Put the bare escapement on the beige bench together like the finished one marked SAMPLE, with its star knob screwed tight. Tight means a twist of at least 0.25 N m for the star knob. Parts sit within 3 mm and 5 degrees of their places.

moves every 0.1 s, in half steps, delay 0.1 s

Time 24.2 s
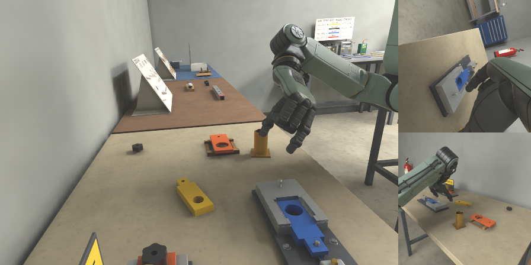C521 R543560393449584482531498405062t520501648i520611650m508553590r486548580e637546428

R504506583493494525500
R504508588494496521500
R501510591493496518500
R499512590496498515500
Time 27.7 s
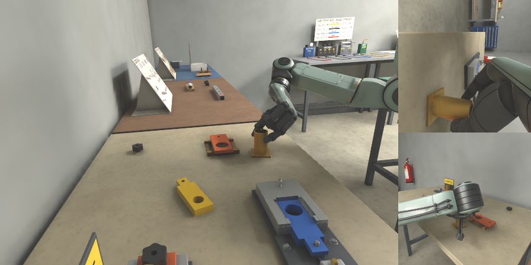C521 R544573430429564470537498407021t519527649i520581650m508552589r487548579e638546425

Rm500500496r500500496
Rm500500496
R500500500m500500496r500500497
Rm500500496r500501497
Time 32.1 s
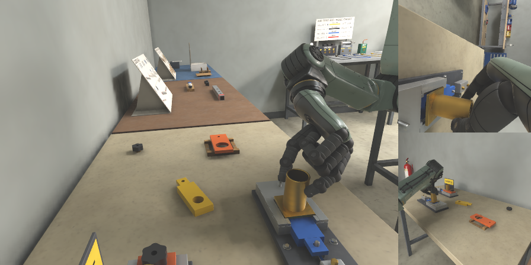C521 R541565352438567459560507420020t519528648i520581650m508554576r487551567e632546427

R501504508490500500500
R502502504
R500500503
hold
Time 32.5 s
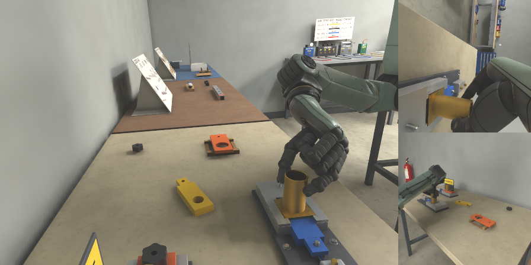C521 R542566353439564454560500420020t519529648i520581650m508554576r487551567e635546428

hold
R500500500t501518496i503482495
R500502500t500506499i501494499
Rt500499500i500501500
hold
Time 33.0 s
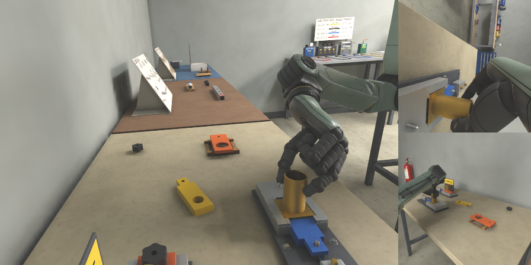C521 R542566353439564454560500420021t520528649i520582650m508554576r487551567e635546428

hold
Rt500499500i500501500
Rt500497500i500502500
R500498500t500493500i500508500m500499504r500499504
R500486500t500491500i500510500m500499507r500497507
R499472502t500490500i500511500m500501508r500498509
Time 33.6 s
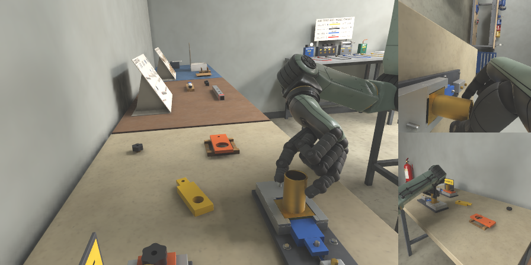C521 R541565353439564454560500420030t520522649i520588650m508553578r487550569e635546428

R499456507500506497500t500490500i500510500m500500507r500499507
R496446517501516496500t500494500m500500506r500500505
R487454541505534491500t500498500m500499505
R480470566506550487500r500500502
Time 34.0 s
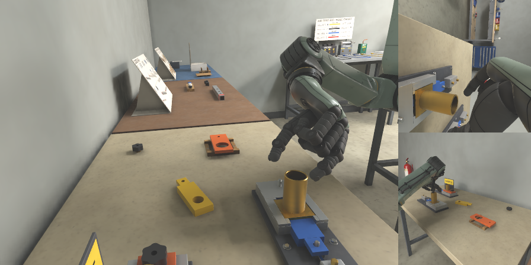C521 R540556357436566460552499415046t520512649i520600650m508553587r487549578e634546428

R475482578505558484500
R473488584505560484500
R471492587503560484500
R469494586501560486500
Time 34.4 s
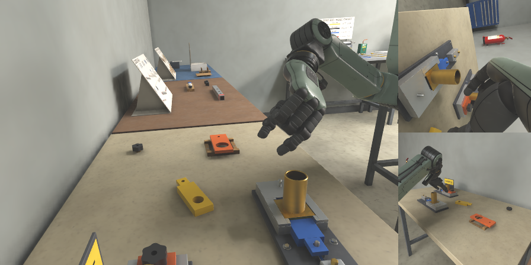C521 R535552375435576491511498401045t520512649i520600650m508552589r487549580e638546429

R468496587500558484500
R468500590498558483500
R467502592497560485500
R467504592494560485500
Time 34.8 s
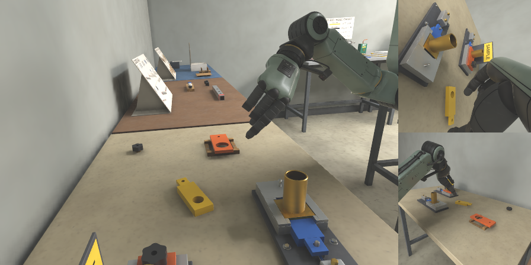C521 R529552396447583516468498405045t520512649i520600650m508552589r487549580e638546428

R467508592493560487500
R466512593493560487500
R466514593490560487500
R466518593489558488500
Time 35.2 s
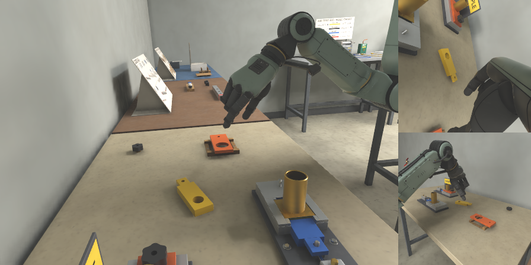C521 R522554417468590530429498429045t520512649i520600650m508552589r487549580e634546428

R466526593488558493500
R467534594488558493500
R471546587488556496500
R475556575490550497500
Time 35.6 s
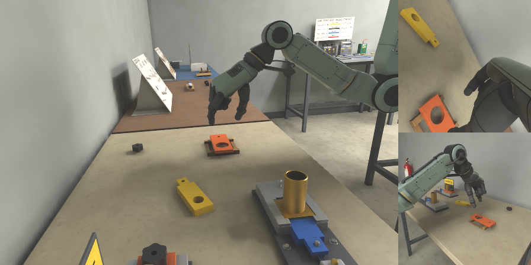C521 R516561438487595529406498467045t520512649i520600650m508552589r487549580e627545428

R483560553491536498500
R489558530496522499500
R496546512499512502500
R500530503
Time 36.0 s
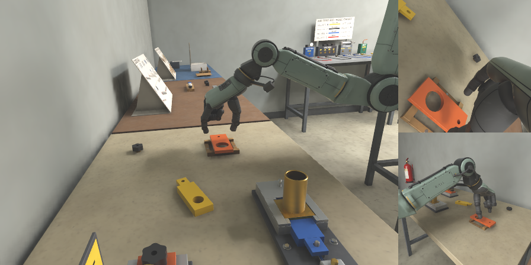C521 R513573447496597525400498491045t520512649i520600650m508552589r487549580e625545429

R501516498
R498506499500500500500
R500502500
hold
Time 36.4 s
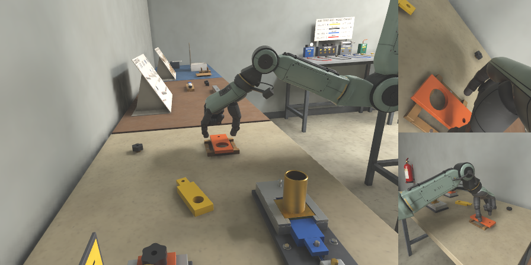C521 R513576448495597525400497492045t520512649i520600650m508552589r487549580e627545429

R500502500
R498510499
R500518497503500500500
R501520498
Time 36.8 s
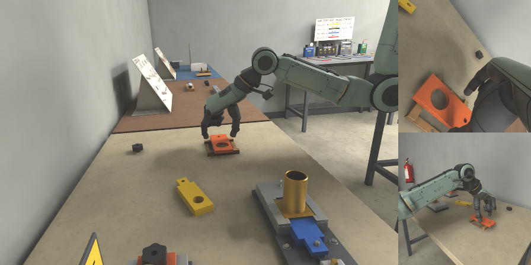C521 R513577447496597525400498492045t520512649i520600650m508552589r487549580e627545429

R500518500
R500514500
R500510500
hold
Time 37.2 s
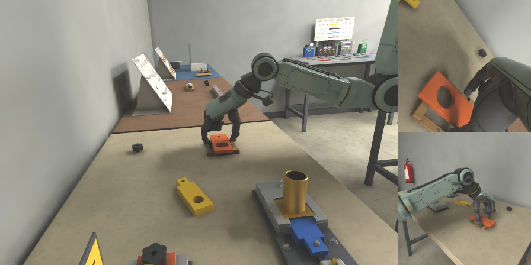C521 R513581447496596526400498492045t520512649i520600650m508552589r487549580e628545429

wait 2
Rt500504500i500497500
Rt500505500i500496500
Rt500505500
Rt500504500i500496500
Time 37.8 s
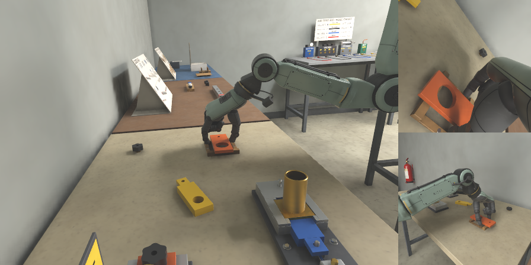C521 R513581447496596526400498492040t520516649i520597650m508552589r487549580e628545428

Rt500504500i500495500
Rt500504500
Rt500499500i500495500
Ri500494500
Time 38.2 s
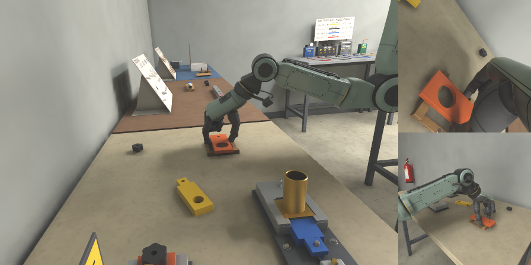C521 R513581447496596526400498492034t520519649i520592650m508552589r487549580e628545428

Rt500506499i500494499
Rt501521497i502484497m500500497r500500497
Rt502533493i503473493m500500496r500500496
Rt503534492i504470492
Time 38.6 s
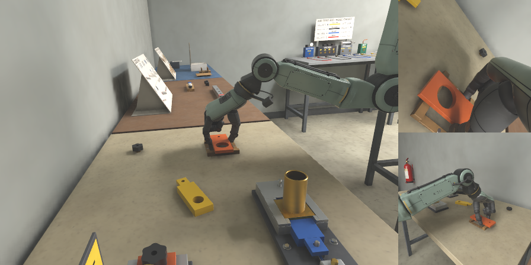C521 R513581447496596526400498492032t520520649i520589650m508552588r487549578e628545428

Rt503535491i505467490m500500496r500500497
Rm500500496r500500497
Rm500500496r500500497
Rm500500496r500501497
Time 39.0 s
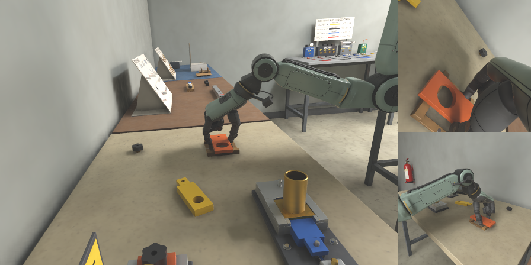C521 R513581447496596526400498492031t520521649i520589650m508553582r487549574e628545428

Rm500500496r500501497
R500492500
R500478500m500501497r500501497
R503460497
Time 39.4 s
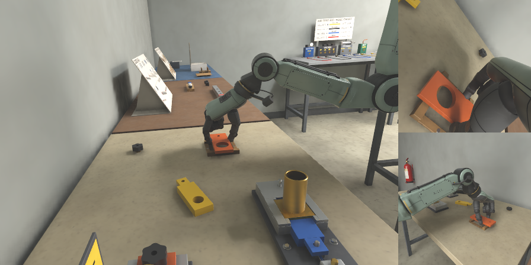C521 R513580447496596526400498492031t520521649i520589650m508553578r487550570e628545428

R503440490
R508428471m500501499r500501498
R516424446
R522432425
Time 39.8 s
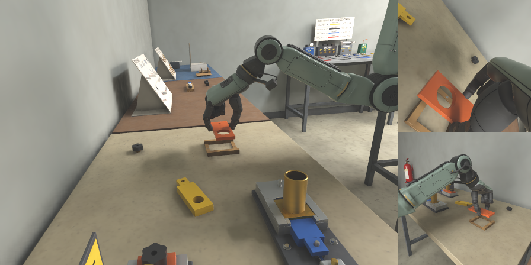C521 R514567443495596526400497492032t520521649i520589650m508554576r487551568e626545428

R528446412
R531462401
R532472397
R533478396
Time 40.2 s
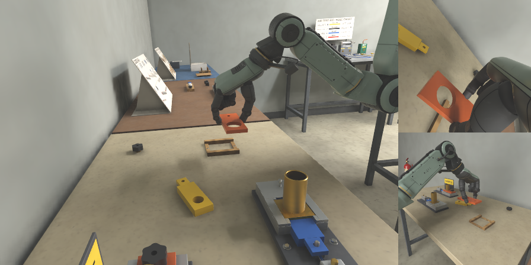C521 R521556423495596527400497492032t520521649i520589650m508554576r487551567e626545427

R533484396
R533488396
R534492394
R533494393
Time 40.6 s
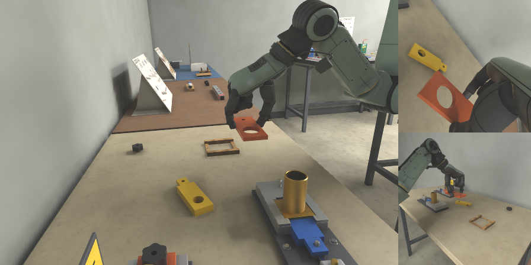C521 R528553401495596527400497492032t520521649i520589650m508554576r487551567e625545424

R532496394
R533500396
R532504397
R529506410
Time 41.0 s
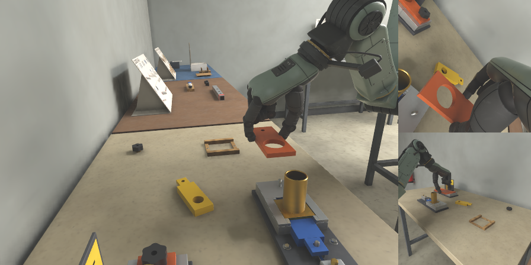C521 R535553378495596527400497492032t520521649i520589650m508554576r487551567e622544417

R524508426
R516510449
R509514474
R503512490
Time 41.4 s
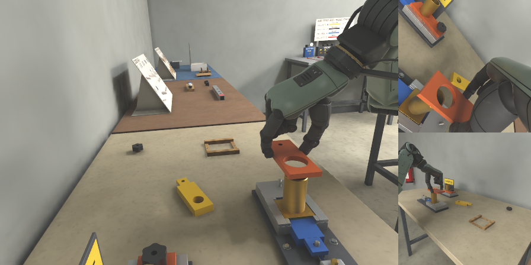C521 R539555363495596527400497492032t520521649i521589650m508554576r487551567e620543411

hold
R500500500
hold
hold
R502504501496502499500
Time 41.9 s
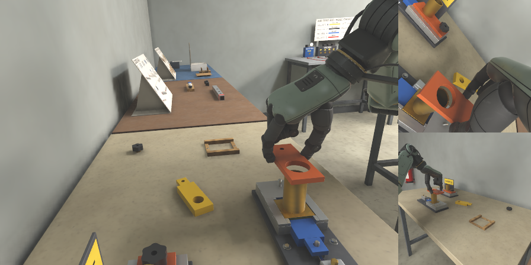C521 R540556363496596527400498492032t520521649i520589650m508554576r487551567e620543411

R500508503493502499500
R500510503
R500508500
R500508500
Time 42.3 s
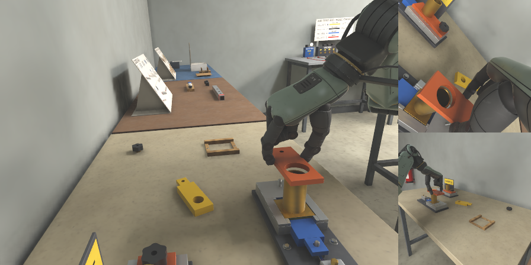C521 R540558363496597523400498493032t520521649i520589650m508554576r487551567e621544413

R500510500
hold
hold
hold
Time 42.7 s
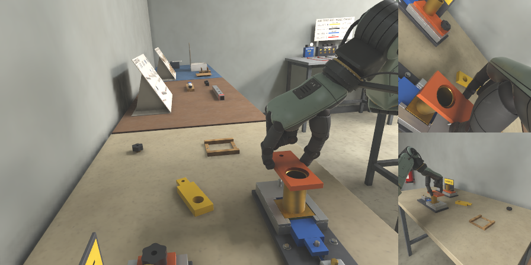C521 R540560363496597524400498493032t520521649i520589650m508554576r487551567e622544413

R500508500500502500500
R502516501499502502500
R502524501
R500532500
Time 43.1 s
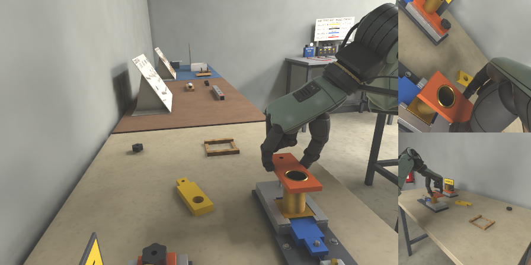C521 R540562363496597523400497494032t520521649i520589650m508554576r487551567e623544414

R500536500
R500534500
R500526500
R500516500
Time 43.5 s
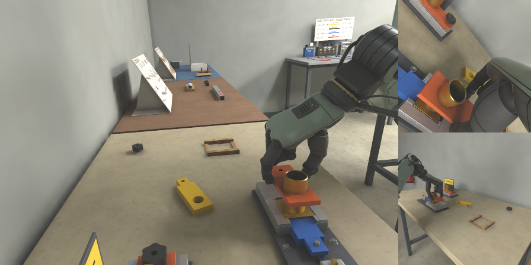C521 R540569363496597523400497494032t520521649i520589650m508554576r487551567e625545416

R500510500
R500506500500502500500
R500504500
R500502500500498500500
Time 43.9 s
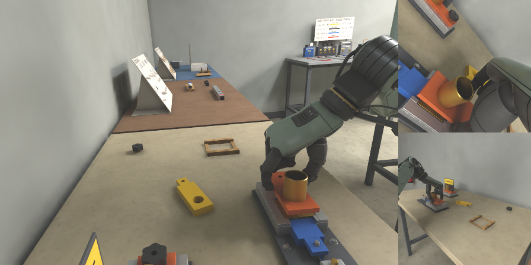C521 R540572363496597523400497494032t520521649i520589650m508554576r487551567e625545417

hold
R502500501t504535491i504468491
hold
hold
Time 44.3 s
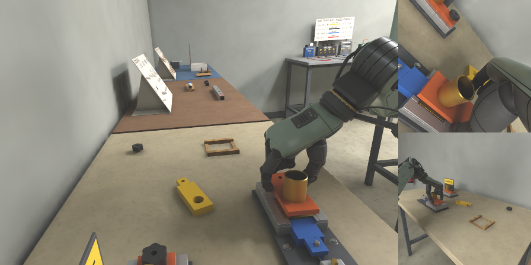C521 R540573363496597523400497493032t520521649i520589650m508554576r487551567e626545417

R500506500
R500512500
hold
R500502500
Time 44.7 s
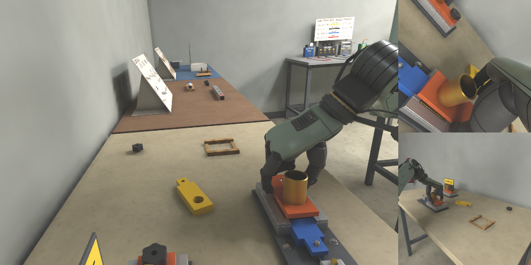C521 R540574363496597523400497493032t520521649i520589650m508554576r487551567e626545418

hold
hold
R500502500t502518497i502483497
Rt500499500i500499500
Ri500501500
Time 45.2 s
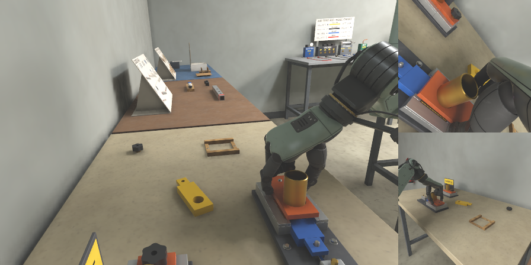C521 R540575363496597523400497493032t520521649i520589650m508554576r487551567e626545418

Rt500499500
Rt500499500i500499500
Ri500499500
Rt500494500i500504500m500500501r500500501
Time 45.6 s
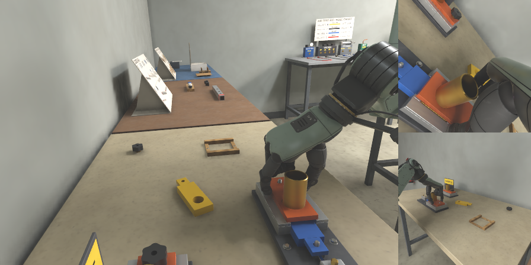C521 R540575363496597523400498493035t520520649i520592650m508554576r487551567e626545418

Rt500491500i500508500m500499506r500498506
R502494501t500491500i499508500m500499507r500497508
R500482500t501493500i500503500m500500507r500497508
R500466500t501500500m500500507r500499506
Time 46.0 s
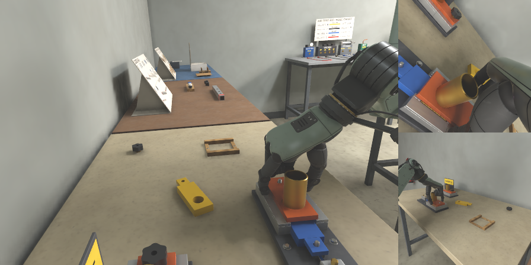C521 R540574363496597523400498493045t519512649i520599650m508553581r487549572e626545418

R500456500t500503500i500499500m500499506r500500504
R500450500r500501503
R500450500m500499502r500500502
R500458500r500500501
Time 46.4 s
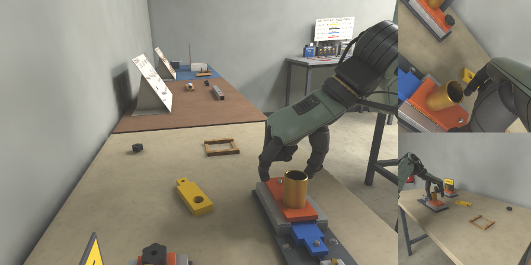C521 R540565363496597523400497493044t520513649i520599650m508553588r487548579e624544416

R500470500
R498482499
hold
hold
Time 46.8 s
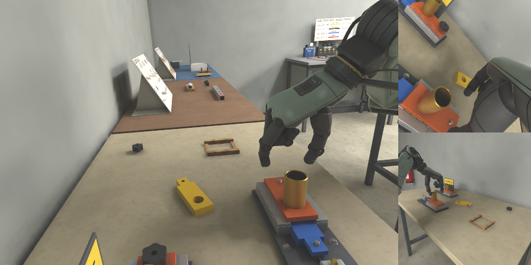C521 R540558363496597523400497493043t520513649i520599650m508552589r487548580e622544413

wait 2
Rt500498500i501504500m499500505
Rt500490501i504512501m498502524
Rt500480500i506520500m498527549
Rt500479499i508517500m500565552
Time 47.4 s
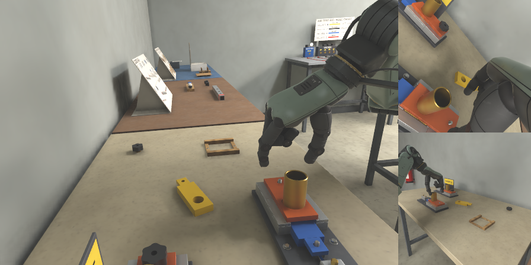C521 R540558363496597523400497493049t520510649i521604651m507551598r487548580e622544413

Rt500484498i507514498m502562533
Rm502541510
Rm501519500
hold
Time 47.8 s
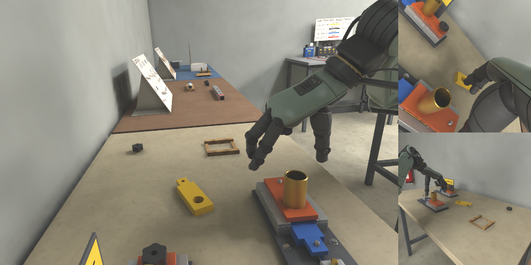C521 R540558363496597523400497493114t519487648i530625649m508616650r487548580e622544413

hold
R490500510500502500500t500506502i500498501m500498500
R478498521t500510501i500495501m500494500
R464498532497504500500t500512501i500492501m500491500
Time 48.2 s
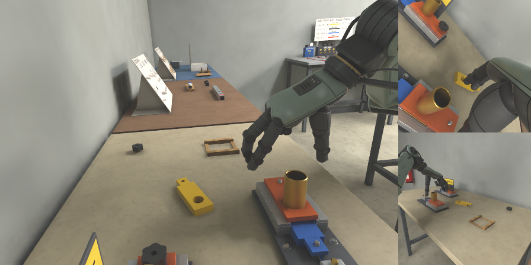C521 R539558364496597523400497494115t520488648i530625649m508625650r487548580e621544413

R451496545497506500500t500511500i500491500m500490500
R436496556494506501500t500510500i500490500m500489500
R426496566494506501500t500510500i501490500m500489500
R422496571494506501500t500511500i501490500m500489500
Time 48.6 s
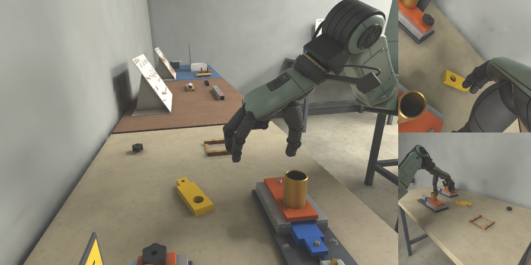C521 R528558373497598521400498498091t520503649i530613650m508612650r487548580e618543414

R422496571496508502500t500511500i500490500m500489500
R423498569496508502500t500510500i500490500m500489500
R423498569495508503500t500509500i500490500m500489500
R421498569495508503500t500502500i500490500m500495500
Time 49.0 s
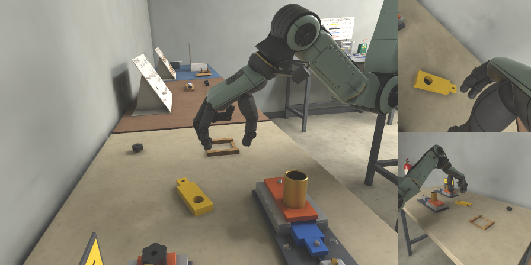C521 R511557388499599517400498503064t520516649i531600650m508598650r487548580e610542416

R422500571496506502500t500501500i500496500m500496500
R422500571496506502500t500498500m500499500
R422500568495508503500t500508499i500496499m500495499r500500499
R422502568495508503500t500501500i500498500m500499500r500500501
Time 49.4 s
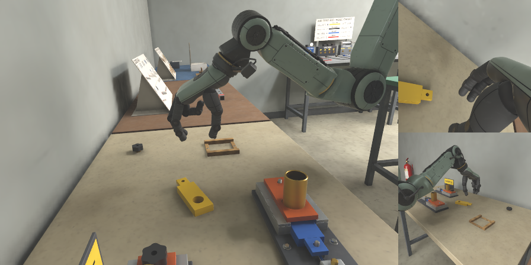C521 R494557404499599513400498508054t520519649i531592650m508591650r487548580e599539418

R423504569495506503500t500502500i500498500m500499500r500500501
R422506571495506503500i500501500m500501500
R423508569496508502500
R422510568496508502500r500500499
